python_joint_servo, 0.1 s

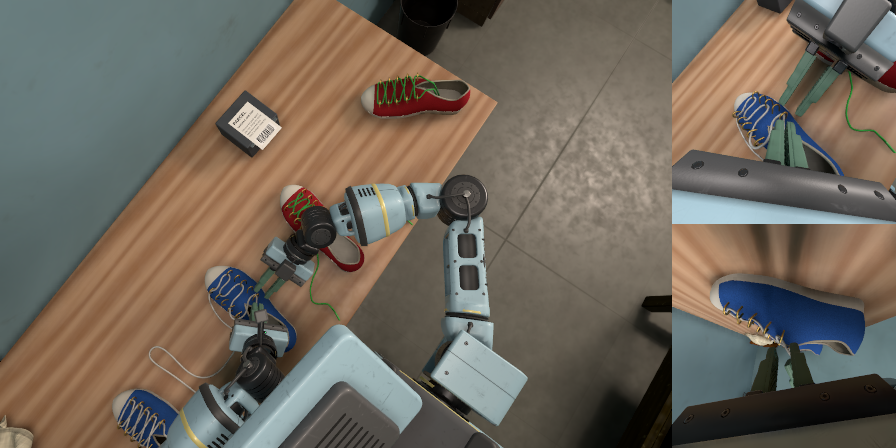R joints 116 61 -88 113 128 -40 106, 502 -127 109, 12 86 -50, -94 -6 -33, 18. L joints 136 14 -95 114 64 -68 40, 484 -84 125, 50 -38 -78, -84 -43 -33, 3. Torso joints 313. Base. Camera 350 -181 1175, 10 -16 -98, -80 -60 1
right.servo_j([2.031, 1.070, -1.528, 1.980, 2.233, -0.693, 1.857])
right.gripper.move(0.018)
left.servo_j([2.375, 0.238, -1.655, 1.996, 1.116, -1.183, 0.698])
left.gripper.move(0.003)
torso.move(0.313)
base.move(0.000, 0.000, 0.000)

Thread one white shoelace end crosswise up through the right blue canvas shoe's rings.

right.servo_j([2.044, 1.024, -1.505, 1.917, 2.318, -0.806, 1.765])
left.servo_j([2.378, 0.298, -1.621, 2.001, 1.209, -1.124, 0.558])
left.gripper.move(0.000)
